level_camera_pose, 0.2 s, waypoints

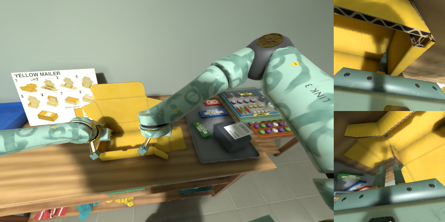R -42 390 306, -5 84 54, -97 -17 17, 21. L -308 493 324, -5 90 43, -99 1 -14, 9. Base. Head -13 42. Camera 516, 0 68 74, 100 0 0
R490598326495584554403483517021 L423623331495590543401501486009 B500500500 E500500

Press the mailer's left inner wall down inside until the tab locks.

R490596322496589545411477538017 L422624331495590543401501486000
